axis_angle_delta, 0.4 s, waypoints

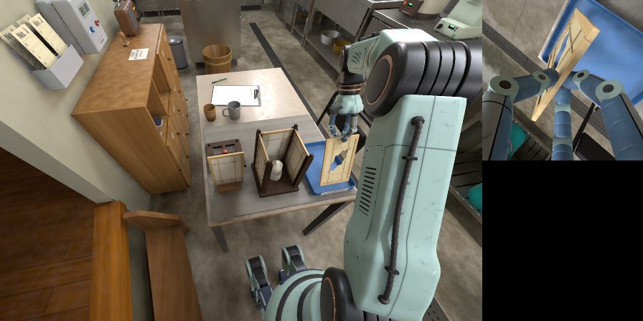R 386 -274 231, -47 3 -88, 88 -7 -47, 1, tips 0 -13 146, 5 3 146, -5 3 145. Base. Camera 50 192 707, 56 -15 -81, -26 -97 0

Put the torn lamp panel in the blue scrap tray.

position: -1.0 0.0 -3.1; rotation: 0.19 0.87 0.46 1.1; gripper: 0.8; thumb: 0.0 1.5 -0.8; index: -2.0 -1.2 -1.5; middle: 1.9 -1.1 -1.4
base: 0.0 0.0 0.0
